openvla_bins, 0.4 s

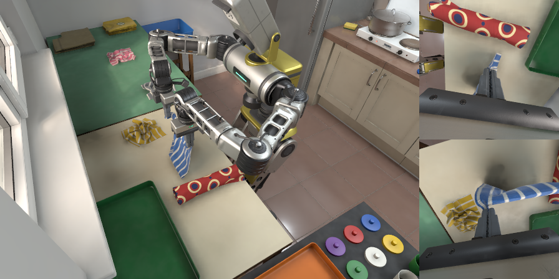R -175 -108 1111, -1 70 71, 49 62 -61, 1. L -75 14 1002, 0 70 71, -87 35 -34, 3. Base. Camera 919, 0 -70 -72

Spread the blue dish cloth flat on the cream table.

157 133 158 128 128 128 0 156 134 156 128 128 128 13 128 128 128
